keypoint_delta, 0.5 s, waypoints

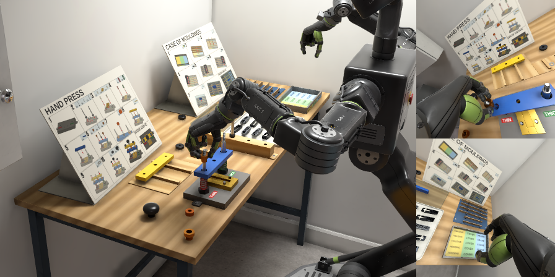R 409 596 2027, 0 100 -1, -69 0 72, 27, tips 15 18 125, 15 75 126, 7 44 74, -10 40 66, -21 39 60. L 4 684 1329, 1 100 2, 98 -1 -18, 17, tips 15 -30 124, 24 -63 125, 7 -63 125, -11 -43 58, -22 -41 52. Base. Camera 828, 1 43 90, 100 -2 0

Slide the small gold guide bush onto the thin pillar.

R500500500504500497497500503t501500500i500500500m499500499r500500499l501500499 L499522500486501504517501498t501494498i499504499m500502498r500500500l501500500 B500500500
